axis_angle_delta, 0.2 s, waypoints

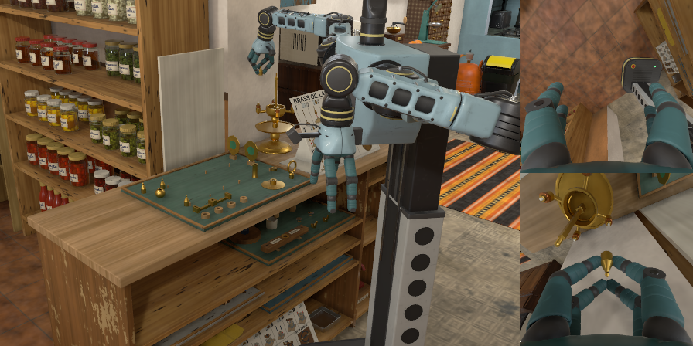R 213 -792 330, 11 -32 -94, 96 29 1, 11, tips 19 -13 130, 19 14 131, -19 6 128, -19 -6 128. L 263 428 336, 0 0 -100, 0 -100 0, 112, tips 19 66 131, 19 -66 131, -19 -66 131, -19 66 131. Base. Camera 552 1350 751, -15 -92 -37, -99 16 1

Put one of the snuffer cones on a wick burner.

right position: -4.2 -4.3 -4.1; rotation: -0.25 0.04 -0.97 2.1; gripper: 0.0; thumb: 0.0 0.9 -0.3; index: 0.0 -1.5 -0.6; middle: 0.0 -0.8 -0.4; ring: 0.0 0.8 -0.4
left position: 0.0 0.0 0.0
base: 0.0 0.0 0.0
